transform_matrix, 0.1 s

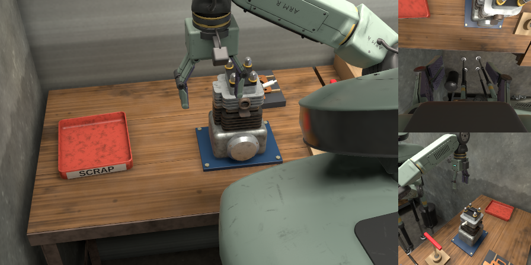R 579 81 286, -1 0 -100, -9 -100 0, 90. Base. Camera -133 288 846, 73 -19 -66, -26 -97 -2
matrix: 0.996 -0.093 -0.006 0.579 -0.093 -0.996 0.005 0.081 -0.006 -0.004 -1.000 0.286; gripper: 0.090
base: 0.000 0.000 0.000

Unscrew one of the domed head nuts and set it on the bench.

matrix: 0.994 -0.109 0.003 0.625 -0.109 -0.994 -0.004 0.048 0.003 0.004 -1.000 0.283
